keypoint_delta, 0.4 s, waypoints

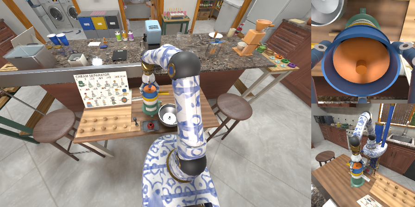R -47 566 542, 0 100 -1, -93 0 37, 111, tips 0 -67 147, 54 30 147, -55 30 147. Base. Head -6 54. Camera 800, 0 81 59, 100 0 0

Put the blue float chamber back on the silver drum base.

R500491500504500499495500502t500498500i501501500m499501500 B500500500
